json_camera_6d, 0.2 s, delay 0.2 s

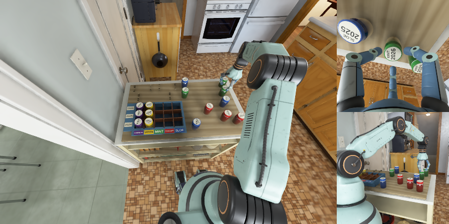R 416 -188 798, 0 53 85, 20 -83 52, 56, tips 0 -36 147, 31 18 147, -31 19 146. Base. Head -4 58. Camera 684, 0 -53 -85
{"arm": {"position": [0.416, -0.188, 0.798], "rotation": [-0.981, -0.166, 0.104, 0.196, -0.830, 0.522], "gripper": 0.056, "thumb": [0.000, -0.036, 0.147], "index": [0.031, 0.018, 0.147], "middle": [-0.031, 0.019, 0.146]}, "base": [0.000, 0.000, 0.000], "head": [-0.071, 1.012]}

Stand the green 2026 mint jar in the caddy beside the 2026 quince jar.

{"arm": {"position": [0.415, -0.177, 0.816], "rotation": [-0.981, -0.166, 0.104, 0.196, -0.831, 0.521], "gripper": 0.039, "thumb": [0.000, -0.027, 0.147], "index": [0.023, 0.013, 0.147], "middle": [-0.024, 0.014, 0.147]}, "base": [0.000, 0.000, 0.000], "head": [-0.073, 1.010]}
